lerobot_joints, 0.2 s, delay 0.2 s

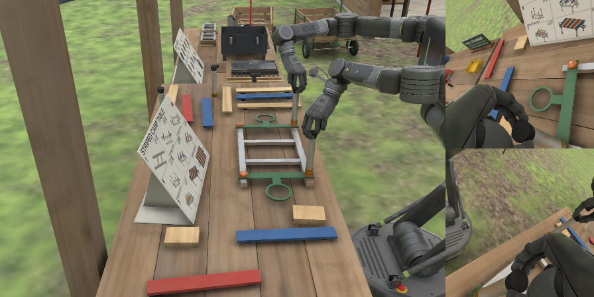R joints 86 34 -87 60 124 -89 -91, 521 -186 1002, 0 0 -100, -44 90 0, 23, tips 15 28 124, 23 65 125, 6 66 124, -10 41 64, -21 39 58. L joints 99 36 -105 103 59 -91 112, 517 196 1001, 0 0 -100, -73 -68 0, 22, tips 16 -29 124, 24 -66 125, 6 -65 124, -10 -41 64, -21 -40 58. Torso joints 344. Base. Camera 803 1512 1717, 1 -86 -51, -100 -1 -1
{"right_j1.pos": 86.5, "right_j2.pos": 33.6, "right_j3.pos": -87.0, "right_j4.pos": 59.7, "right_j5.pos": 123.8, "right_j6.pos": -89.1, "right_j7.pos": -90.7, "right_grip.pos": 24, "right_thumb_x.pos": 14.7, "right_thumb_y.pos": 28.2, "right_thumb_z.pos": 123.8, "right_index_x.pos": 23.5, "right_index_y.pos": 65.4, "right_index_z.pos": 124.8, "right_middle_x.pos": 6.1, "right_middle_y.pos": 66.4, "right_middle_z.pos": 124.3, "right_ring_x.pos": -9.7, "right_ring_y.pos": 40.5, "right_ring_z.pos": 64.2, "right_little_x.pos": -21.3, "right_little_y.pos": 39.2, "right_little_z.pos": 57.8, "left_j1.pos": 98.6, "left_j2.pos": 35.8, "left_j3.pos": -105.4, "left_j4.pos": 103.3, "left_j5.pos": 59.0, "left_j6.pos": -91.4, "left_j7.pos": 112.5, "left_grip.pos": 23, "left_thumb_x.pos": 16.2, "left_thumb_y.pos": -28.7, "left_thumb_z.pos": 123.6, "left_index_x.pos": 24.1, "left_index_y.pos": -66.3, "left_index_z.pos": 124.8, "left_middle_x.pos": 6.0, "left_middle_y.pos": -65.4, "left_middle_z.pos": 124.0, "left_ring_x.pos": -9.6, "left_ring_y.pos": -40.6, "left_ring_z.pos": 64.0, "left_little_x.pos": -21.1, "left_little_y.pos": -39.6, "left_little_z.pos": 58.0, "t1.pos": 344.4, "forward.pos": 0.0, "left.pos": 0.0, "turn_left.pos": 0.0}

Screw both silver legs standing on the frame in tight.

{"right_j1.pos": 88.1, "right_j2.pos": 48.6, "right_j3.pos": -91.4, "right_j4.pos": 85.9, "right_j5.pos": 111.7, "right_j6.pos": -56.5, "right_j7.pos": -41.1, "right_grip.pos": 7, "right_thumb_x.pos": 18.7, "right_thumb_y.pos": 56.2, "right_thumb_z.pos": 112.8, "right_index_x.pos": 21.5, "right_index_y.pos": 49.4, "right_index_z.pos": 119.8, "right_middle_x.pos": 5.1, "right_middle_y.pos": 51.4, "right_middle_z.pos": 118.3, "right_ring_x.pos": -9.7, "right_ring_y.pos": 40.2, "right_ring_z.pos": 59.5, "right_little_x.pos": -20.7, "right_little_y.pos": 39.2, "right_little_z.pos": 54.3, "left_j1.pos": 99.9, "left_j2.pos": 49.3, "left_j3.pos": -107.6, "left_j4.pos": 109.0, "left_j5.pos": 57.3, "left_j6.pos": -60.2, "left_j7.pos": 69.8, "left_grip.pos": 7, "left_thumb_x.pos": 18.2, "left_thumb_y.pos": -55.7, "left_thumb_z.pos": 113.6, "left_index_x.pos": 21.1, "left_index_y.pos": -50.3, "left_index_z.pos": 119.8, "left_middle_x.pos": 6.0, "left_middle_y.pos": -52.4, "left_middle_z.pos": 119.0, "left_ring_x.pos": -9.6, "left_ring_y.pos": -40.6, "left_ring_z.pos": 61.0, "left_little_x.pos": -20.9, "left_little_y.pos": -40.0, "left_little_z.pos": 54.5, "t1.pos": 347.3, "forward.pos": 0.0, "left.pos": 0.0, "turn_left.pos": 0.0}
